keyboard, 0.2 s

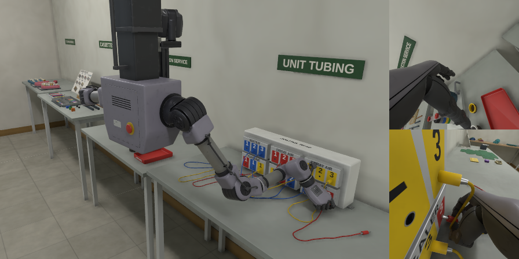R 574 718 1139, 34 89 31, 50 11 -86, 1, tips 14 35 108, 22 57 110, 5 45 63, -12 43 56, -28 40 51. L -226 432 1801, -18 94 30, -60 14 -79, 96, tips 15 12 123, 26 -105 124, 5 -106 125, -16 -106 122, -40 -102 103. Base. Camera 730, 0 31 95, 100 -1 0

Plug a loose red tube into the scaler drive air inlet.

R> d1 f2 w1 i1 e2 l1 x1 thumb 0 2 -1 index 0 -2 -1
